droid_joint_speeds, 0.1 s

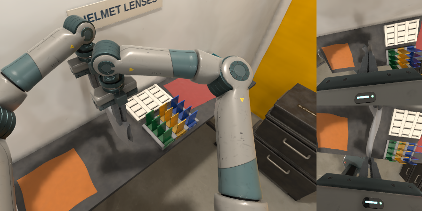R joints 116 20 -83 99 -64 101 -120, 516 -30 285, 0 0 -100, 39 -92 0, 8. L joints 113 10 -89 63 -72 104 -102, 676 38 283, -1 0 -100, 39 -92 -1, 2. Torso joints 592. Base. Camera 98 -48 829, 63 -17 -76, -26 -97 1

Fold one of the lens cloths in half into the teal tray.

[0.00, 0.00, 0.00, 0.00, 0.00, 0.00, 0.00, 0.97, 0.00, 0.00, 0.00, 0.00, 0.00, 0.00, 0.00, 0.99, 0.000, 0.064, -0.139, 0.00]
